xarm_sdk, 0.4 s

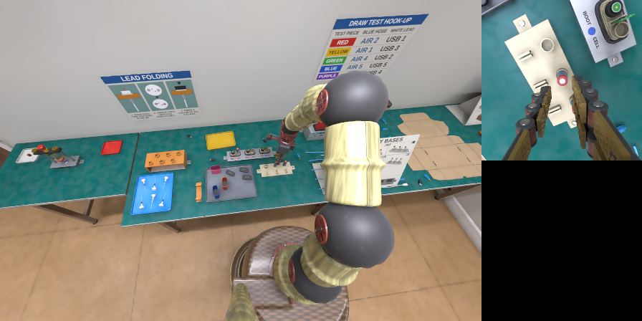R 553 -13 88, 0 0 -100, 96 -27 0, 28. Base. Camera 45 192 930, 51 0 -86, 1 -100 0
arm.set_servo_cartesian([553.1, -13.2, 87.5, 179.9, -0.2, 74.3])
arm.set_gripper_position(178)
base.move(0.0, 0.0, 0.0)

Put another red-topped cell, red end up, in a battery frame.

arm.set_servo_cartesian([553.9, -12.1, 73.8, 179.9, -0.2, 74.3])
base.move(0.2, 0.2, 0.0)
